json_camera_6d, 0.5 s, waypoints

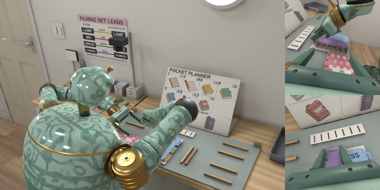R 120 185 1509, 41 38 83, 84 20 -51, 41. L -41 165 1485, 77 60 -21, -54 44 -72, 110. Base. Camera 1739, -7 -88 -48
{"right": {"position": [0.120, 0.185, 1.509], "rotation": [0.362, -0.903, 0.233, 0.836, 0.204, -0.509], "gripper": 0.041}, "left": {"position": [-0.041, 0.165, 1.485], "rotation": [0.339, -0.672, -0.659, -0.538, 0.436, -0.721], "gripper": 0.110}, "base": [0.000, 0.000, 0.000]}

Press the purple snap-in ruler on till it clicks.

{"right": {"position": [0.119, 0.165, 1.498], "rotation": [0.363, -0.902, 0.232, 0.836, 0.205, -0.509], "gripper": 0.049}, "left": {"position": [-0.041, 0.165, 1.485], "rotation": [0.339, -0.672, -0.659, -0.538, 0.436, -0.722], "gripper": 0.110}, "base": [0.000, 0.000, 0.000]}
